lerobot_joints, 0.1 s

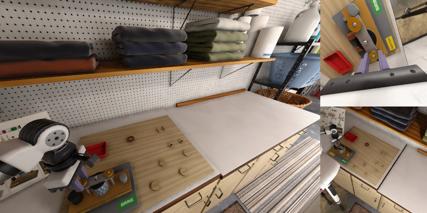R joints -96 102 67 133 66 98 -118, 524 141 150, 0 0 -100, -97 24 0, 25. Torso joints 676. Base. Camera 253 -35 558, 79 -33 -51, -39 -92 0
{"j1.pos": -95.8, "j2.pos": 101.9, "j3.pos": 67.2, "j4.pos": 133.2, "j5.pos": 65.6, "j6.pos": 98.1, "j7.pos": -117.7, "grip.pos": 23, "t1.pos": 676.3, "forward.pos": 0.0, "left.pos": 0.0, "turn_left.pos": 0.0}

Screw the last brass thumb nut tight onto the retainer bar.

{"j1.pos": -95.6, "j2.pos": 101.9, "j3.pos": 67.3, "j4.pos": 132.8, "j5.pos": 65.3, "j6.pos": 98.0, "j7.pos": -91.0, "grip.pos": 12, "t1.pos": 675.7, "forward.pos": -0.1, "left.pos": 0.0, "turn_left.pos": 0.0}
